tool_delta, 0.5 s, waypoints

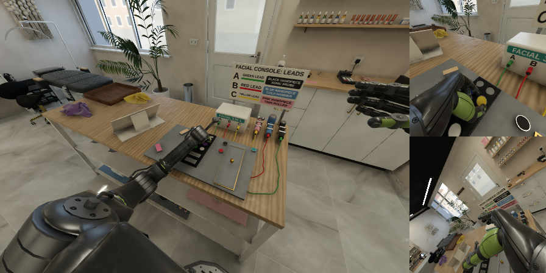R 286 109 219, -87 10 48, 47 -10 88, 96, tips 15 -12 123, 21 106 124, 4 106 125, -13 107 122, -28 104 102. L 16 530 601, 44 85 29, 55 0 -84, 12, tips 16 -27 123, 16 -65 125, 7 -43 70, -10 -40 61, -21 -39 55. Base. Camera 571, 0 65 76, 100 0 0

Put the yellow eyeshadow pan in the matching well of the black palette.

R500500500 L501500499500500500501t499501501i500500500m500500500r500500499l500500500 B500500500
